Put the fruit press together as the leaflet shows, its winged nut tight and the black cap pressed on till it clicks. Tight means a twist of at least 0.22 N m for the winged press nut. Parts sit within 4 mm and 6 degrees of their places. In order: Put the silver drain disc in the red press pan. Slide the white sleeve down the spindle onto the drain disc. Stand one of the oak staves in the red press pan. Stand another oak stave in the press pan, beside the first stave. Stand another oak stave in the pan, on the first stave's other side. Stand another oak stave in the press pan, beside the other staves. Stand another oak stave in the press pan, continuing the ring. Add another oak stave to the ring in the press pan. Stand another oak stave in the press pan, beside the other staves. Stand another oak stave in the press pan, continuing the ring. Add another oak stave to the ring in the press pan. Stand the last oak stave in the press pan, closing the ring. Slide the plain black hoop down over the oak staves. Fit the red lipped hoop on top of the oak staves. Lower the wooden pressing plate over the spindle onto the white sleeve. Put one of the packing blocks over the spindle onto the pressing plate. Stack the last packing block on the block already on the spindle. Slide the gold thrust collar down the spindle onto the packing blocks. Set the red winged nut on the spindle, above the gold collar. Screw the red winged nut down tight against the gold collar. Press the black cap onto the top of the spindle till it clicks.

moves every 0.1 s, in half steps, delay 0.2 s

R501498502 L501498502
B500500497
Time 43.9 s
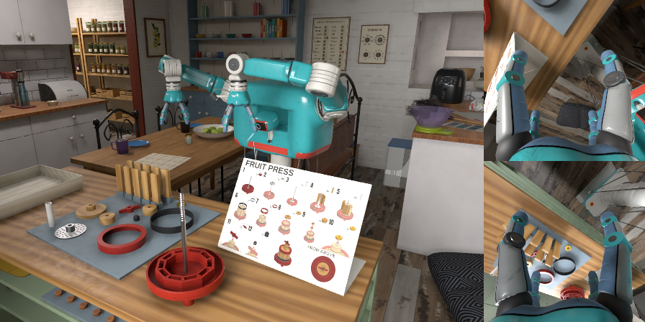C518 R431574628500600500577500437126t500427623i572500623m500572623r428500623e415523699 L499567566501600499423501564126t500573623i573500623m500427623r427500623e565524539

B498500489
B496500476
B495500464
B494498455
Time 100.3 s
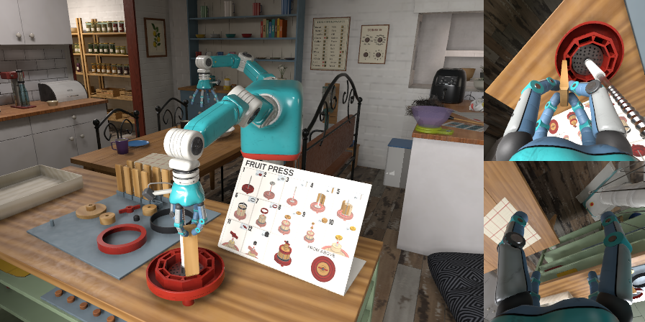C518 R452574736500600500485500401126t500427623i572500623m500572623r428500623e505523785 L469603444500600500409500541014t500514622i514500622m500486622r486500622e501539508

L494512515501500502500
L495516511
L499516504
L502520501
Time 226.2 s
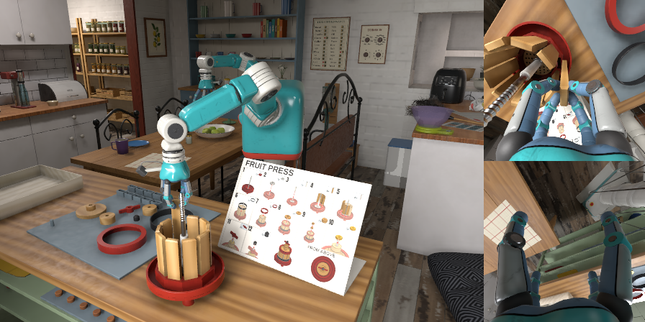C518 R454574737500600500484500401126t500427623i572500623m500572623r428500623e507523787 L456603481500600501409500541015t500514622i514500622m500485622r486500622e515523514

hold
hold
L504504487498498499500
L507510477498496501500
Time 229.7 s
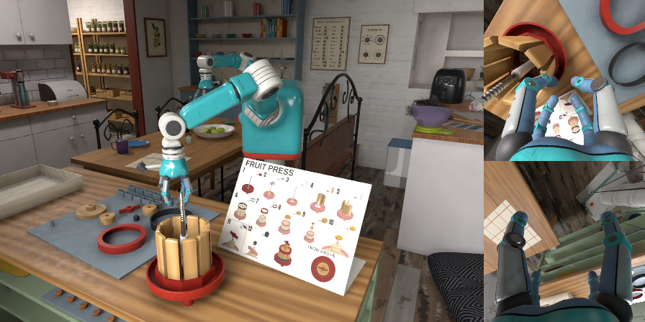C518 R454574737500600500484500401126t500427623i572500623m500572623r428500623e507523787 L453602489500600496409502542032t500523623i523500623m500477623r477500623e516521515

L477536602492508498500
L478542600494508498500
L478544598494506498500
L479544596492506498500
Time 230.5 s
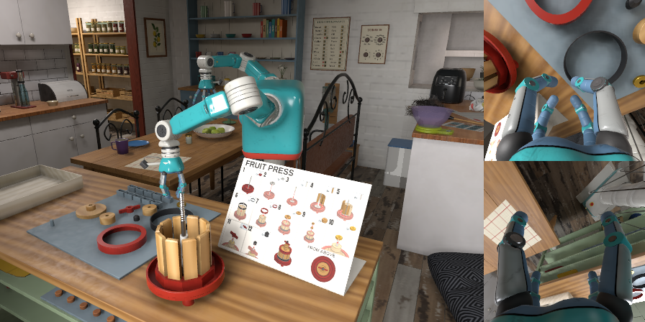C518 R454574737500600500484500401126t500427623i572500623m500572623r428500623e507523787 L443618532503599485414511550032t500523623i523500623m500477623r477500623e501534512

L480546598492506498500
L483548591492506498500
L488552565
L494550536498502499500
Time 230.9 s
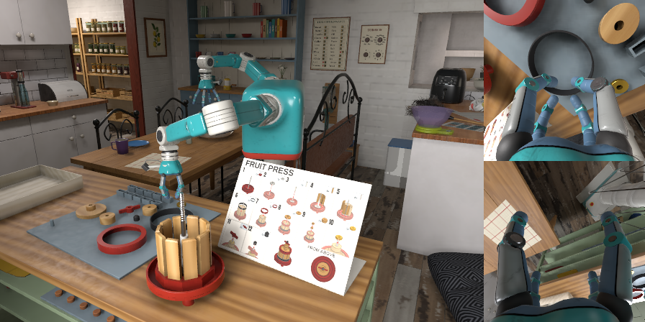C518 R454574737500600500484500401126t500427623i572500623m500572623r428500623e507523787 L438628553504598479417515554032t500523623i523500623m500477623r477500623e483551515

L499530512
L501510502
hold
hold
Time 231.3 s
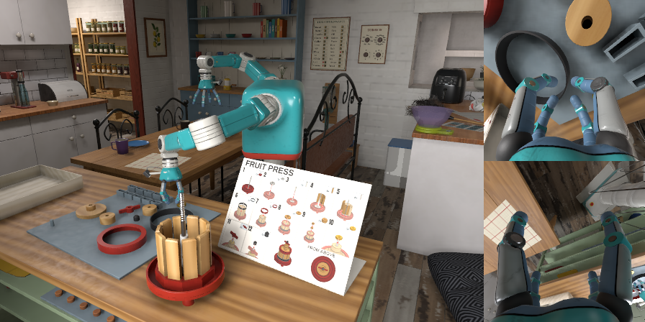C518 R454574737500600500484500401126t500427623i572500623m500572623r428500623e507523787 L436637562505597476418517555032t500523623i523500623m500477623r477500623e474562520

hold
L499516498
L497534495500502500500
L499538496
L501530498
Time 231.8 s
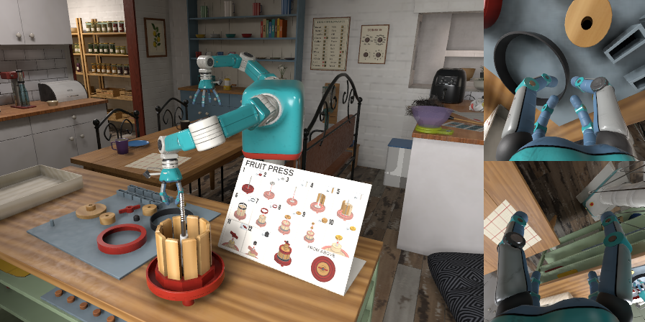C518 R454574737500600500484500401126t500427623i572500623m500572623r428500623e507523787 L435639562504597476418517555032t500523623i523500623m500477623r477500623e474563520

L502516499
hold
hold
Lt500495500i496500500m500504500r505500500
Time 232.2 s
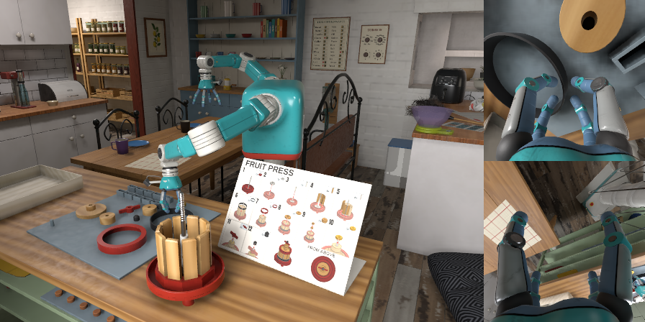C518 R454574737500600500484500401126t500427623i572500623m500572623r428500623e507523787 L435646561504597476419517556032t500523623i523500623m500477623r477500623e474566521

Lt500494500m500505500r506500500
Lt500494500i495500500m500505500
Lt500494500i495500500m500506500r506500500
Lt500494500i495500500m500505500r506500500
Lt500494500i495500500m500506500r506500500
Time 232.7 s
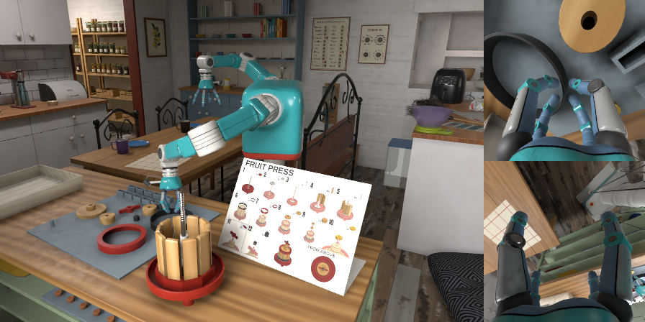C518 R454574737500600500484500401126t500427623i572500623m500572623r428500623e507523787 L435646561504597476419517556023t500517623i519500623m500481623r482500624e474566521

Lt500494500i495500500m500506500r506500500
Lt500494500i495500500m500506500r506500500
Lt500499499i495500500m500506499r506500499
Li495500500m500506499r507500499
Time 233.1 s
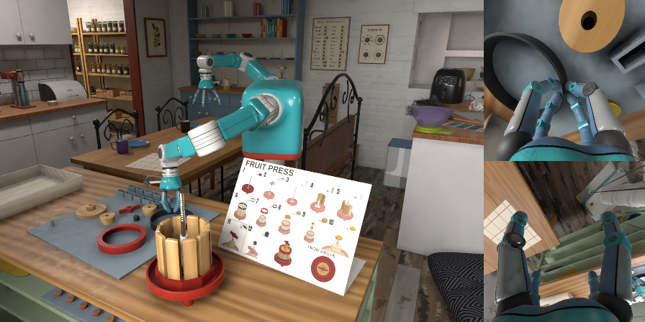C518 R454574737500600500484500401126t500427623i572500623m500572623r428500623e507523787 L435646562504597477419517556010t500511624i514500623m500487624r488500624e474566521

Lt500499499i498500500m500502499r502500499
Lt500487494i487500492m500514492r514500491
L500498500t500479487i476500482m500525481r526500480
Lt500475482i469500474m500533472r533500471
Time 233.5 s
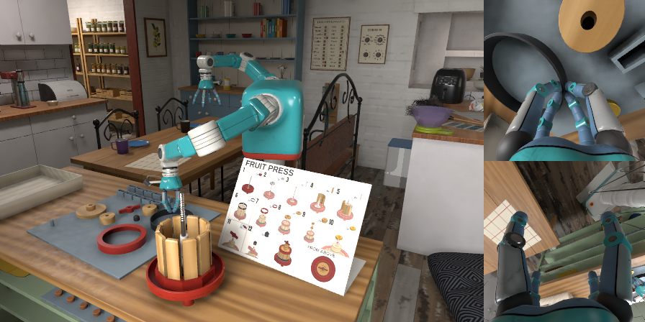C518 R454574737500600500484500401126t500427623i572500623m500572623r428500623e507523787 L435646562504597477419517556007t500511624i510500624m500490624r491500625e474566521

Lt500477483i471500475
Lt500478484
Lt500483489i478500483m500525481r526500480
Lt500485490i480500485m500523483r525500482
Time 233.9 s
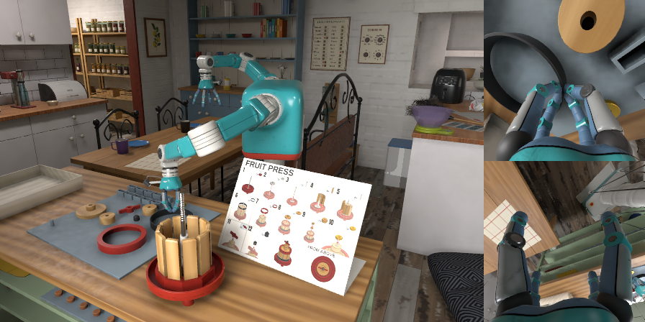C518 R454574737500600500484500401126t500427623i572500623m500572623r428500623e507523787 L435646562504597477419517556001t500506622i508500622m500492623r493500623e474566521

hold
Lr525500481
hold
hold
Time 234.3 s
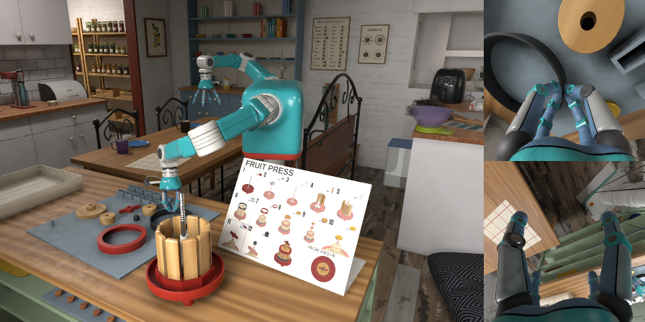C518 R454574737500600500484500401126t500427623i572500623m500572623r428500623e507523787 L435646562504597477419517556001t500506622i508500622m500492623r492500623e474566521

L502492501
L502470501
L502446494
L506426473498498501500t500485491i479500485m499524483
L514416452498496499500t500483489i476500482m499527479r528500478
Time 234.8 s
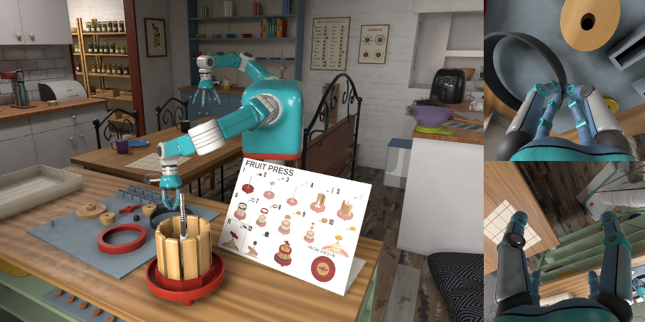C518 R454574737500600500484500401126t500427623i572500623m500572623r428500623e507523787 L435642562504597477419517556001t500506622i508500622m500491623r492500623e474565521

L519414435498496499500t500480487i474500479m499530476r531500474
L518416428498496499500t500478485i471500476m499532473r533500471
L519418426498494499500m499532473
L519418424498494499500m499532473
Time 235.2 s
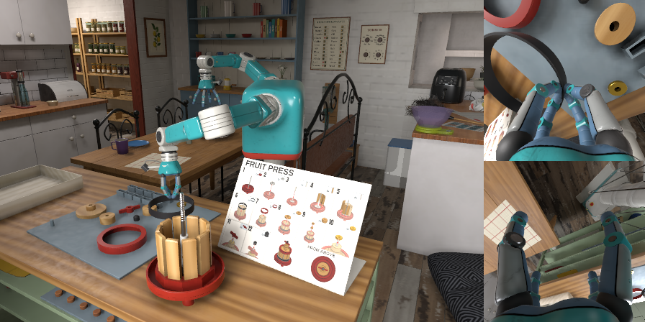C518 R454574737500600500484500401126t500427623i572500623m500572623r428500623e507523787 L438626550505597477417517554001t500506623i508500622m500492623r493500623e482552515

L519420424498496499500m499531473
L519420424498494499500m499531473
L519420426500494500500m499531473
L519418426498496499500m499531473
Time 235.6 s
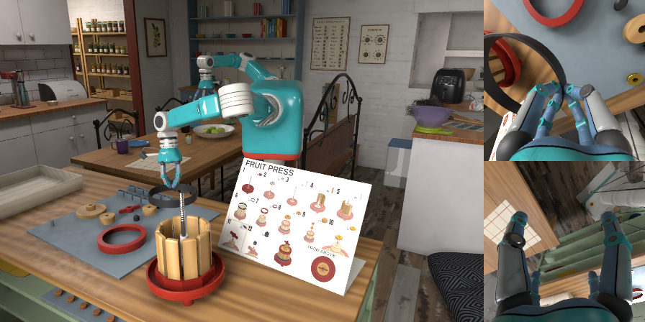C518 R454574737500600500484500401126t500427623i572500623m500572623r428500623e507523787 L442609534506597477415517550001t500506623i508500622m500492623r493500623e497536512

L519418424498496499500t499479485m498531473
L519420424498494499500m498531473r533500470
L519420424498494499500t499479485m498531473r533500471e541478508
L519420424498494499500t499479485m498531473
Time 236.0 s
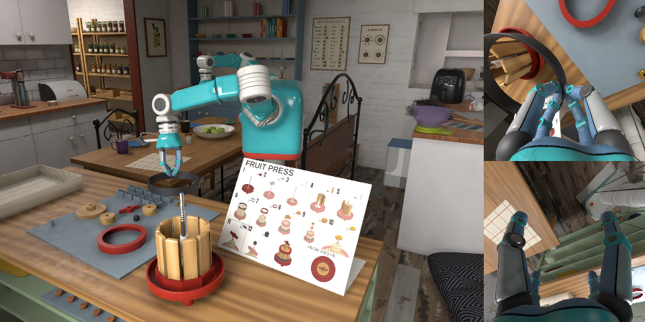C518 R454574737500600500484500401126t500427623i572500623m500572623r428500623e507523787 L446592518506597478413516547001t500506623i508500622m500492623r493500623e510524514

L521430419498494499500t499479485m498531473
L523442411498494499500t499479485m498531473
L525462403498494499500t499479485m498531473
L525488403t499479485m498531473
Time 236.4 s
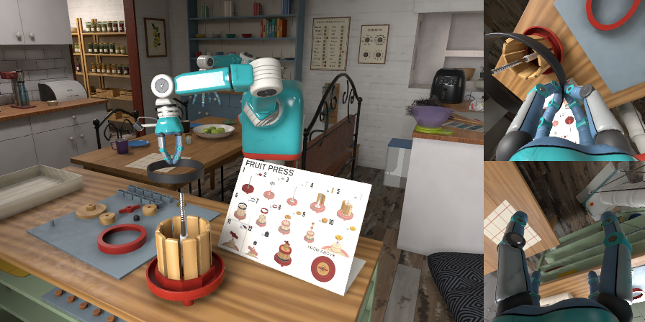C518 R454574737500600500484500401126t500427623i572500623m500572623r428500623e507523787 L450579504507597478412516544001t500506623i508500622m500492623r493500623e518520516

L522528417496496499500t499479485m498531473
L516564442t499479485m498531473
L508588473t499479485m498531473
L503598490t499479485m498531473
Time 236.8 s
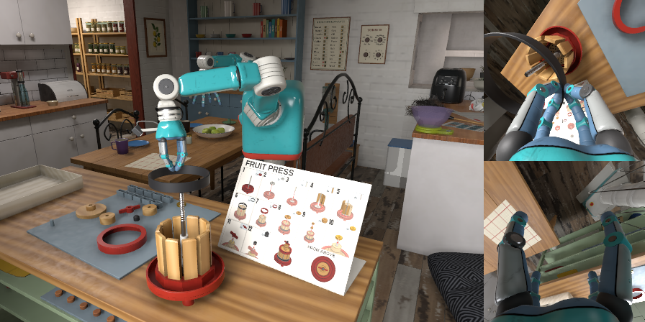C518 R454574737500600500484500401126t500427623i572500623m500572623r428500623e507523787 L455579482508597478410517540001t500506623i508500622m500492623r493500623e520519516

L500586500t499479485m498531473
L501564502t499479485m498531473r533499470
L501534502t499479485i472499476m498531473
L502508501t499479485m497531473r533499470
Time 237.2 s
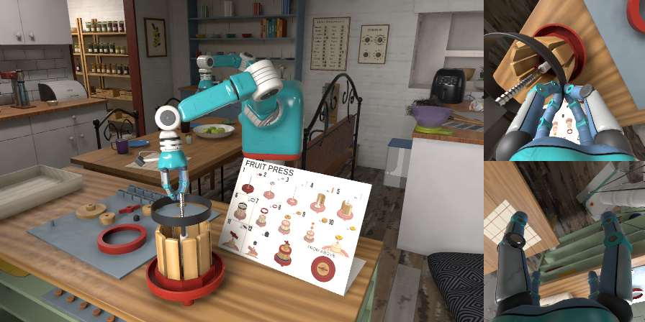C518 R454574737500600500484500401126t500427623i572500623m500572623r428500623e507523787 L456599480508597478410517540001t500506623i507500622m500492623r493500623e516522515

Lt499480485i472499476m497531473r533499470
Lt499480485m497531473r533499470
Lt499480485m497531473r533499470
Lt499480486i472499477m497531473r533499470
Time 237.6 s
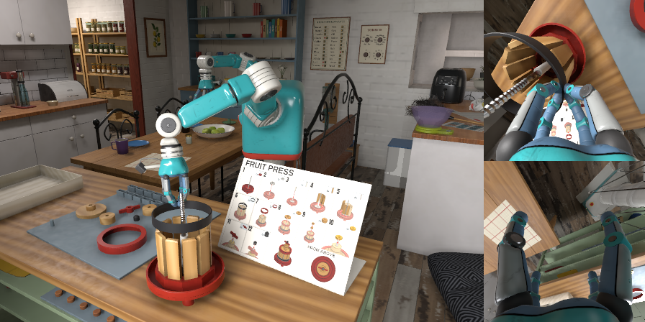C518 R454574737500600500484500401126t500427623i572500623m500572623r428500623e507523787 L456602480508597478410517540001t500506622i508500622m500492623r493500623e515523514

Lt499480486i472499477m497531473r533499470
Lt499480486i472499477m497531473r533499470
L502498501t499480486i472499477m497531473r533499470
L502506501504500499500t499480486i472499477m497531473r533499470
L502516499509500496500t499480486i472499477m497531473r533499470
L502520499t499480486i472499477m497531473r533499470
L502518501t499480486i472499477m497531473r533499470
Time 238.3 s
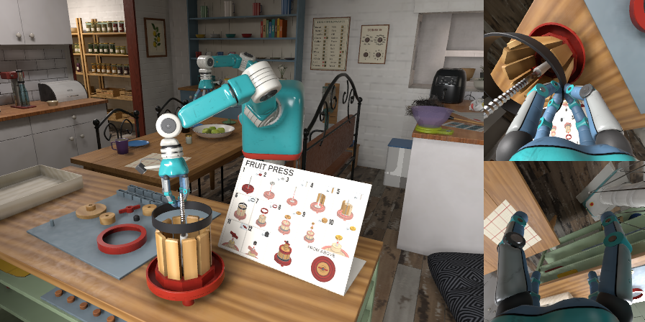C518 R454574737500600500484500401126t500427623i572500623m500572623r428500623e507523787 L456603480508597479410516540001t500506622i508500622m500492623r493500623e515523514

L502512499t499480486i472499477m497532473r533499470
L504508495t499480486i472499477m497531473r533499470
L505504489t499480486i472499477m497532473r533499469
L506500485t499480486i472499477m497532473r533499469
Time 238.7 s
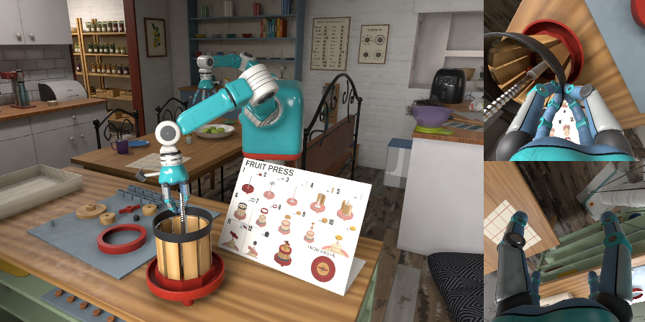C518 R454574737500600500484500401126t500427623i572500623m500572623r428500623e507523787 L456607480510598482410516541001t500506622i508500622m500492623r493500623e513525513

Lt499480486i472499477m497532473r533499469
Lt499480486i472499477m497532473r533499469
Lt499480486i473499477m497532472r533499469
Lt499480486i473499477m497532472r533499469
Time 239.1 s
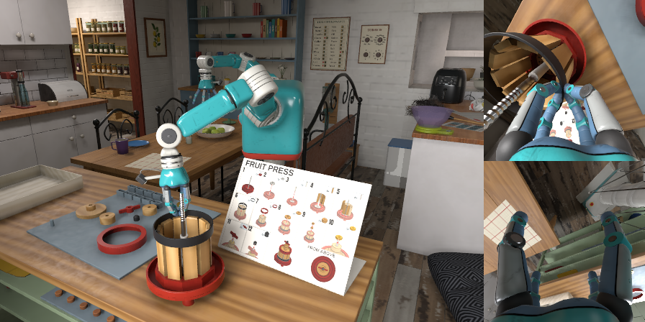C518 R454574737500600500484500401126t500427623i572500623m500572623r428500623e507523787 L457608478509598483410516541001t500506622i508500622m500492623r493500623e512525513

Lt499482488i475499481m497529476r531499473
L504496493t499485491i479499485m496526481r528499478
Lt499488493i483499488m496523484r525499481
L505496491t499490494i485499490m496520486r523499483
L505498489498500499500t499493496i489499494m498515491r517499489
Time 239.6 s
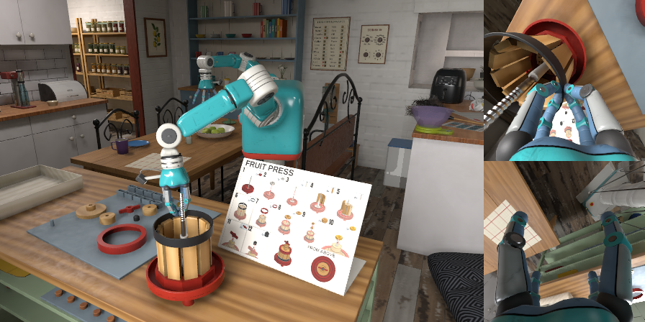C518 R454574737500600500484500401126t500427623i572500623m500572623r428500623e507523787 L457608478509598483410516541001t500506623i508500622m500492623r493500623e512525513

L506498487t500497499i496500498m499506497r506500497
L508498486t500501500i500500499m500500499r499500500
L508498486t500502500i501500499m500499499r498500500
L508500486t500499499i498500498m500502498r501500499
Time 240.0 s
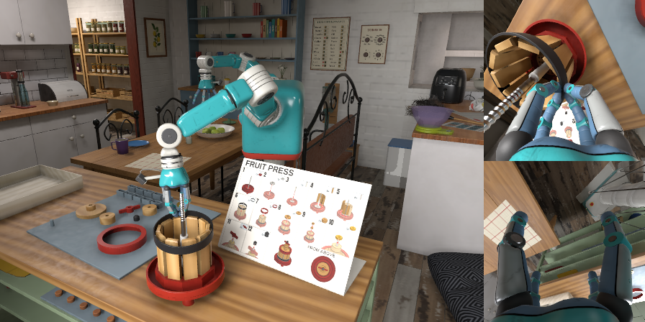C518 R454574738500600500484500401126t500427623i572500623m500572623r428500623e507523787 L457608478509598483410515541003t500507623i509500623m500491623r492500623e512525513

L508500486t500500499i499500499m500501499r501500499
L508500486t500502499i502500499m500498499r499500499
L509500484t500511499i512500499m500489499r491500498
L511502484t500506499i507500499m500495499r497500498
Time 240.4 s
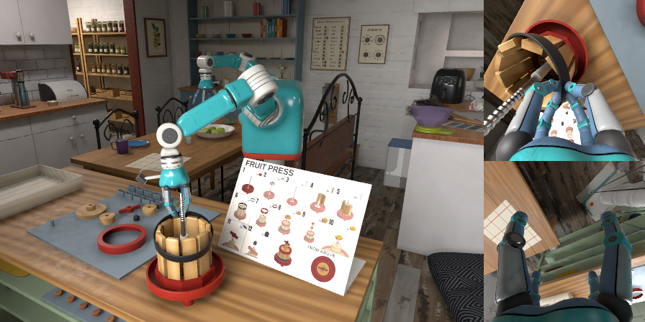C518 R454574738500600500484500401126t500427623i572500623m500572623r428500623e507523787 L457608477509598483410515541008t500510624i511500623m500488624r488500624e512525513

L510502486t500512499i511500501m500490500r491500498
L507500490i505500501m500496500r495500498
L507500491t500511499i505500501m500494501r493500498
L504502495
